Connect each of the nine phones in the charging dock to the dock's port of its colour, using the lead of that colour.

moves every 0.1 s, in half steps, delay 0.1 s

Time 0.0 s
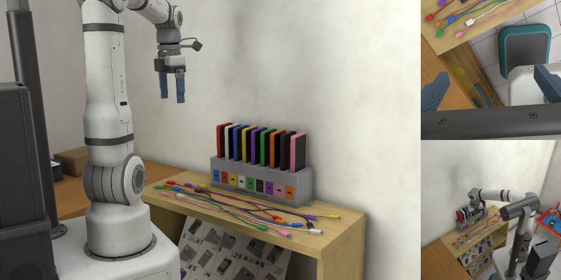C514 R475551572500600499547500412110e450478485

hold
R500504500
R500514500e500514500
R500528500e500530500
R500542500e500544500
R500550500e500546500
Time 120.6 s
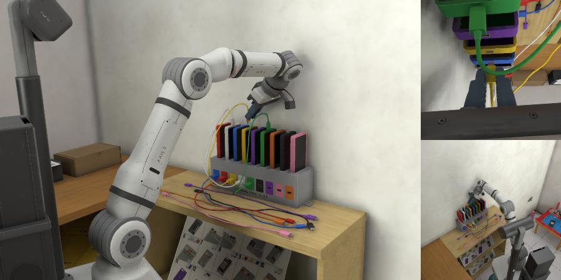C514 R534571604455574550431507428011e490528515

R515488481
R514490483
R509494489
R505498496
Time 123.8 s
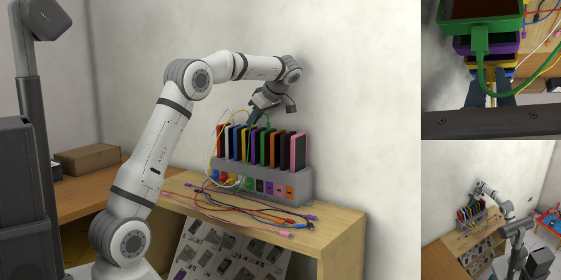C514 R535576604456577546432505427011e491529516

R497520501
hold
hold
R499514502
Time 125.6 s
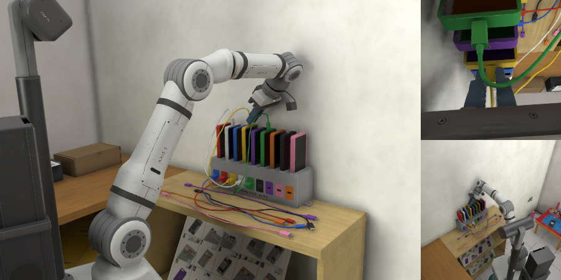C514 R535575604456577546432505427011e491529516

R499512502500500500507
hold
hold
hold
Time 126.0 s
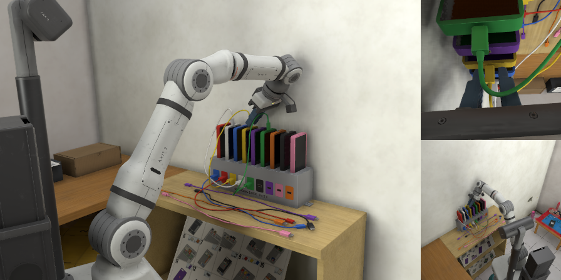C514 R535576604456577546432505427018e491529517

R504488493
R509472484
R518446471
R526430457498502499500
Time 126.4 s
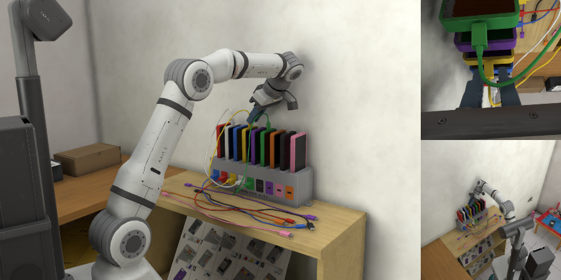C514 R536573602456577546432505427018e491529516

R536432435490504492500
R540452415482506488500
R543486402476508482500
R543520398473508478500
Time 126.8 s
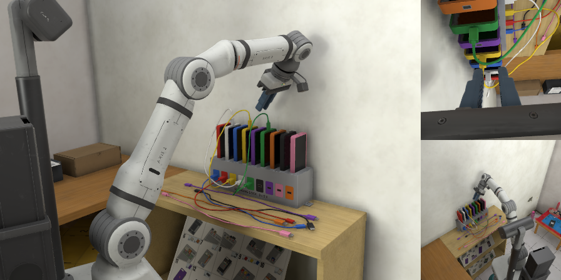C514 R544562586464585539430503429018e491527510

R536552401473506478500
R530570409473504478500
R525584418473504478500
R520588422474502477500
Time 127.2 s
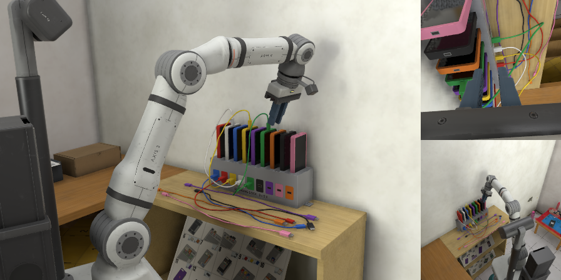C514 R550574567478595524427501431018e485523504

R517594425474504477500
R514594430474504477500
R513596436473504478500
R512598438473504478500
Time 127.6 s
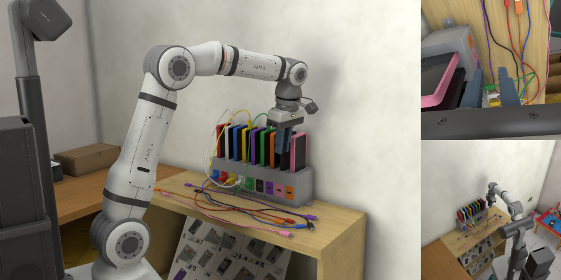C514 R553591555492599509426500433018e481520501

R511600440474504477500
R509598443476504478500
R506598448476504478500
R505592455477504480500
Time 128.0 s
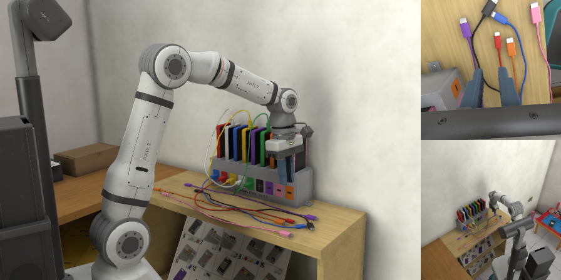C514 R555613541508599490424500436018e479520500

R502572467482504483500
R503546479488502489500
R501522489
hold
